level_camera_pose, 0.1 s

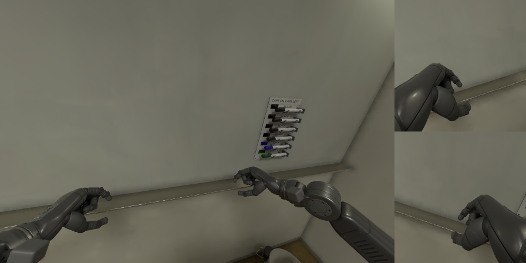R 178 341 381, -61 75 25, -24 -47 85, 16, tips 14 25 124, 15 70 125, 6 43 74, -10 40 66, -22 39 59. L -227 342 265, 39 75 54, 25 48 -84, 25, tips 15 -19 124, 15 -74 125, 7 -44 74, -10 -40 66, -21 -39 60. Base. Head -17 6. Camera 1233, 3 35 94, 100 -8 0
R544585345439575525476453585016t500500500i500500500m500500500r500500500l500500500 L443586316539575554525548416025t500500500i500500500m500500500r500500500l500500500 B500500500 E500500

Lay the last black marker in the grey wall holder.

done
